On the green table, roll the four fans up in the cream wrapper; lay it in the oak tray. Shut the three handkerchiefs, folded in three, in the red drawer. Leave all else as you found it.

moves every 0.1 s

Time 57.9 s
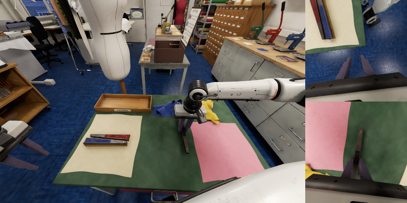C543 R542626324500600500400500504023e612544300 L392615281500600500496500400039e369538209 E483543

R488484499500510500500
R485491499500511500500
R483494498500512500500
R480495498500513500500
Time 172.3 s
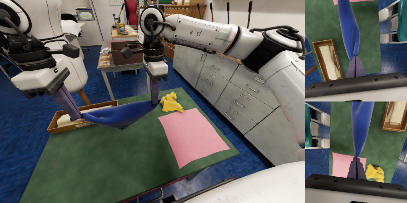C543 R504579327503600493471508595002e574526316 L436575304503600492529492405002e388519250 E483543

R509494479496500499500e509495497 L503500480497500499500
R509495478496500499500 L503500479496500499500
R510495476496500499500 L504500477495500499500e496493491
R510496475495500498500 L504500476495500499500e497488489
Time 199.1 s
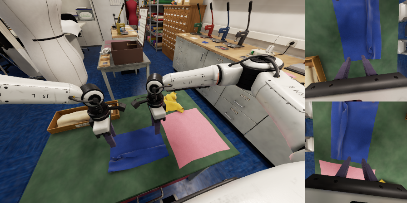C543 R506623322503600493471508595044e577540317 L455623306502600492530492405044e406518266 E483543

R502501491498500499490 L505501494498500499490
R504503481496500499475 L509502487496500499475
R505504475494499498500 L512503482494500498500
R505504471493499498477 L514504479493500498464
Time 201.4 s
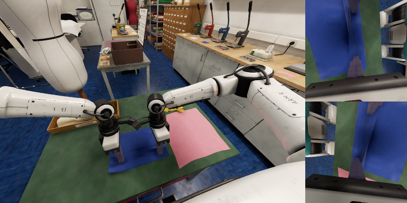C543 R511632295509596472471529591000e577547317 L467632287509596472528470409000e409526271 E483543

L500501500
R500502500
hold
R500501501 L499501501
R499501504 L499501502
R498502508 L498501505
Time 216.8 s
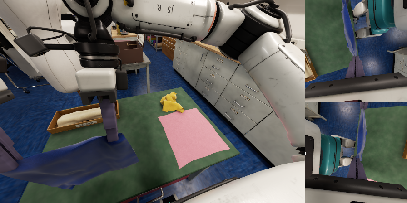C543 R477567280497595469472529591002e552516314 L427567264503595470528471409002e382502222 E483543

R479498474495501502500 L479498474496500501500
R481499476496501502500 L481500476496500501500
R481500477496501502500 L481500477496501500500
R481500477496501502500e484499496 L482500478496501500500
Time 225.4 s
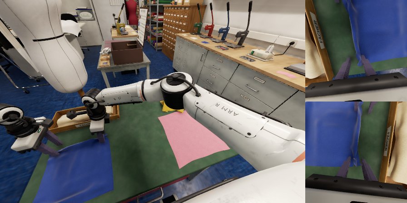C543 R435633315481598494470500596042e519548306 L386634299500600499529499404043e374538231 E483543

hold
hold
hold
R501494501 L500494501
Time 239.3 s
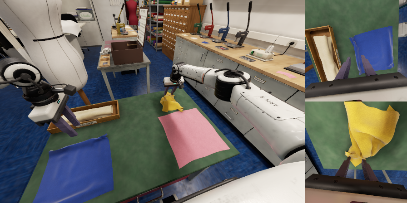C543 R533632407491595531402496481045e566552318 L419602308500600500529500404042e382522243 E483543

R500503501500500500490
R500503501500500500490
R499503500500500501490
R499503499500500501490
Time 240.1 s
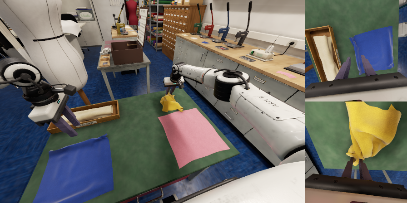C543 R533632408491595531402497481014e565552318 L419602308500600500529500404042e382522243 E483543

R498504499500500501490
R498504499499500501494
R498504499499500500494
hold
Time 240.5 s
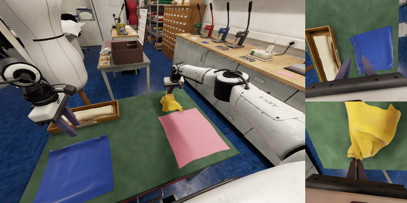C543 R533632408491595531402497482004e565552318 L419602308500600500529500404042e382522243 E483543

hold
R499504499499500501495
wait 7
R499503499
hold
hold
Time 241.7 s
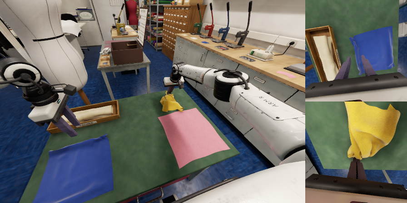C543 R533632408491595531402496482002e565552318 L419602308500600500529500404042e382522243 E483543

R499487497501501501500
R497473494503502502500
R497460492504502503500
R496454490504503503500
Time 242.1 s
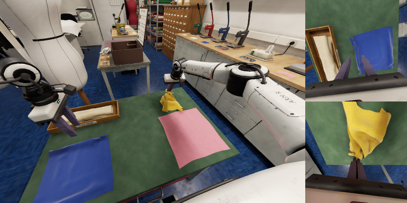C543 R532622405489593535401495484002e576545318 L419602307500600500529500404042e382522243 E483543

R496451490504503503500
R495452489504503503500
R494454489504503503500
R493456488505502504500
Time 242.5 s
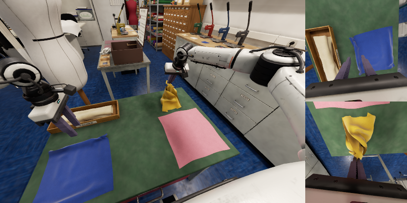C543 R529601401487590542401491488002e586534314 L419602307500600500529500404042e382522243 E483543

R491457487505501505500
R490457487504501505500
R488456486504501506500
R487457485504501506500e511483491
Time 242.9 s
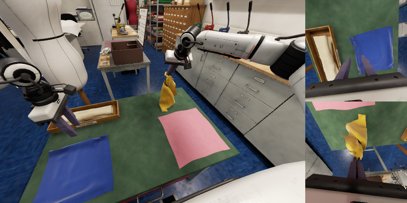C543 R525581394481585549402484489002e594527310 L419602307500600500529500404042e382522243 E483543

R486458484504500507500
R486460483504499507500
R485462482503499506500
R485463481503499506500
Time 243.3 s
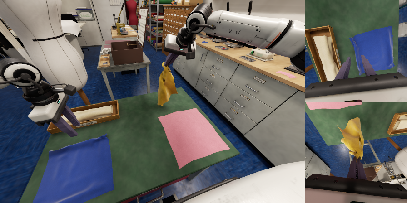C543 R519563387472579554404475488002e598521307 L419602307500600500529500404042e382522243 E483543

R484466479503498505500
R484469477503497504500
R484471473502497504500
R483473467502497504500e505488492
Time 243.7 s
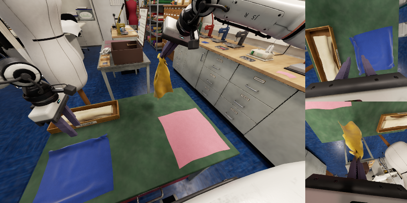C543 R512549376465574557406469483002e600518304 L419602307500600500529500404042e382522243 E483543

R482474461502497504500
R480474457501497504500
R480475456501497504500
R481477456501497504500
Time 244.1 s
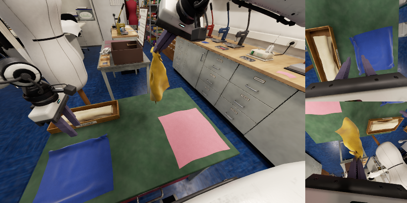C543 R504537358458570558409464478002e601512301 L419602307500600500529500404042e382522243 E483543

R483479458501497504500
R485482462501497503500
R488486469500497502500e498488495
R490490477500498502500
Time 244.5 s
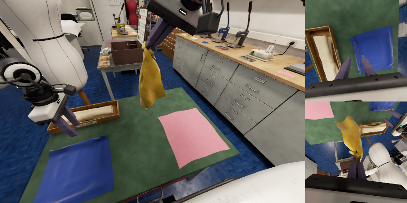C543 R497529341453567557412460474002e601507298 L419602308500600500529500404042e382522243 E483543

R494494488
hold
R500500500500499500500
hold
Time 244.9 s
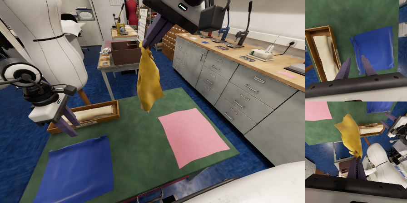C543 R496528338451567557413459473002e600506298 L419602307500600500529500404042e382522243 E483543

hold
hold
hold
hold
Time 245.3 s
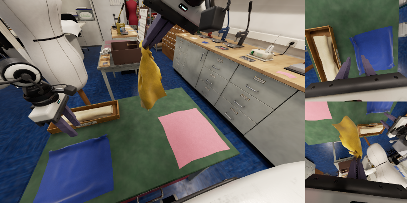C543 R496528338451567557413459473002e600506298 L419602307500600500529500404042e382522243 E483543

hold
hold
hold
hold
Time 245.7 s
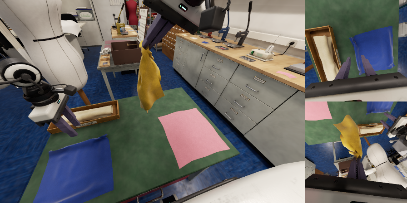C543 R496528338451567557413459473002e600506298 L419602307500600500529500404042e382522243 E483543

hold
hold
hold
hold
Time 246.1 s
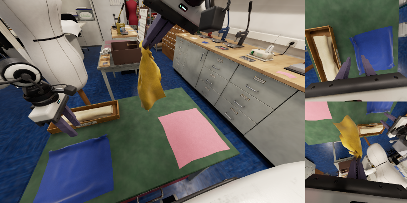C543 R496528338451567557413459473002e600506298 L419602307500600500529500404042e382522243 E483543

hold
hold
hold
hold
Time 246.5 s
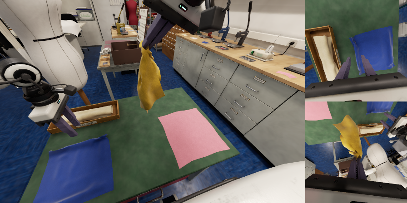C543 R496528338451567557413459473002e600506298 L419602307500600500529500404042e382522243 E483543

hold
hold
hold
hold
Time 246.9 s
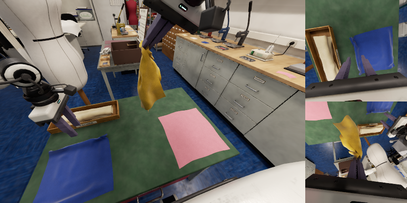C543 R496528338451567557413459473002e600506298 L419602307500600500529500404042e382522243 E483543

hold
hold
hold
hold
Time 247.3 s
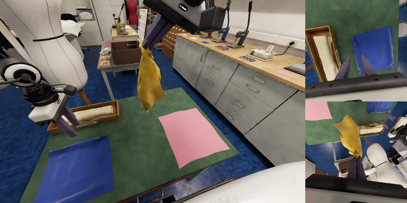C543 R496528338451567557413459473002e600506298 L419602307500600500529500404042e382522243 E483543

hold
hold
hold
hold
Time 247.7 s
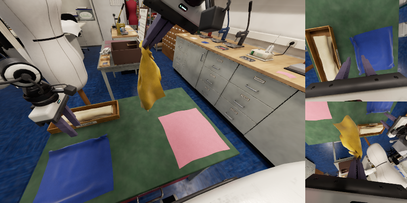C543 R496528338451567557413459473002e600506298 L419602307500600500529500404042e382522243 E483543

hold
hold
hold
hold
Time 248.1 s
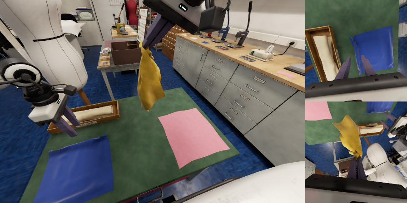C543 R496528338451567557413459473002e600506298 L419602307500600500529500404042e382522243 E483543

hold
hold
hold
R500500500498503502500 L501499501501499499500
R501500501495505503500 L503498501503498498503
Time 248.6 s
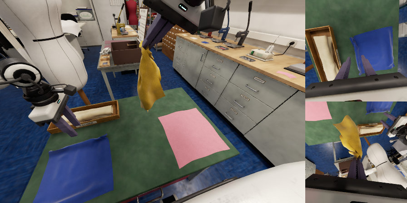C543 R496528338452567557413458475002e600506298 L419602308500600500530500405042e382522243 E483543

R501500501494506503500 L504497501504497497500
R500500500494506504500 L504496501504496497500
R501500500494507505500 L504496501504497497500
R501500501493508505500 L504496501504497497500
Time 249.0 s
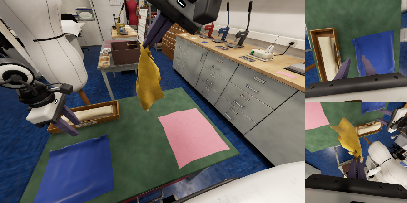C543 R496528338453569555414451488002e599506298 L421601308504600507534505406045e380523239 E483543

R501500501493508505500 L505496502504496497500
R501501501492509505500 L505496502504496496500
R501501501492510505500 L505496502505496496500
R501501500492510505500 L506496501505496496500
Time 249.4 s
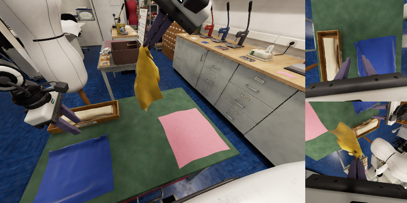C543 R497528339455572553417445503002e598505299 L422599309508599513540508409045e378523235 E483543

R501500500492510505500 L506496501505496495500
R501500501491511506500 L506495502505496495503
R501500501491512506500 L506495502505496495500
R501501501491512505500e496495498 L506495502506496495500
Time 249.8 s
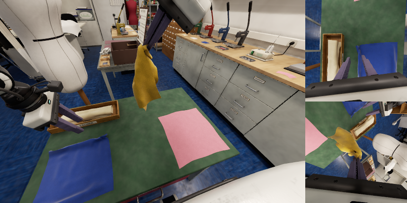C543 R497529339457575550425439527002e596504299 L425597310515596522547513413045e376525231 E483543

R501500501491512505500 L506495502506496494500
R501500501490513506500 L506494502505497494500
R502501501490513506500 L507495502505497494500
R502501501491513506500 L507495502505496494500
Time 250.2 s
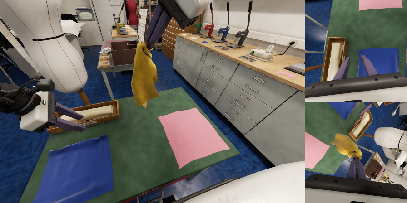C543 R498528339460579547438440550002e594502299 L428594311522592532553516417048e373526226 E483543

R501500501491514506500 L507494502505496494500
R501500501490515505500 L507494502506497493500
R502501501490515505500 L507494502506497493503
R501501501491515505500 L507494502505497493500
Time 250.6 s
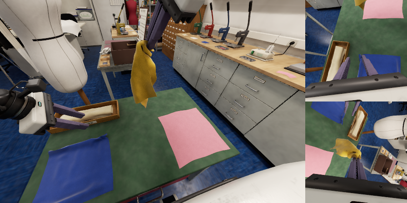C543 R499529340464583543456444571002e592500299 L431592312528587541559518421048e372529220 E483543

R502501501491515505500 L508494502505497493500
R502500501491515505500 L508495502505498493504
R501500501491515505500e496494498 L507494502505498493500
R501500501491515505500 L507494502505498493500
